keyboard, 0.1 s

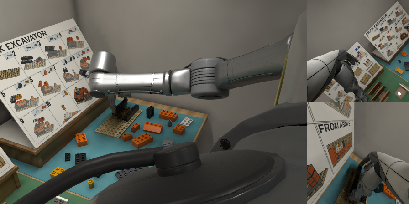R -132 539 923, 0 100 0, 40 0 92, 62, tips 10 -3 134, 16 102 136, 7 48 68, -11 46 60. L -341 211 404, 0 100 0, 77 0 -63, 104, tips 9 10 133, 25 -112 135, 6 -113 135, -11 -113 131. Base. Camera 581, 0 50 87, 100 0 0

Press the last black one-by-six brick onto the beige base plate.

R> f1 x15
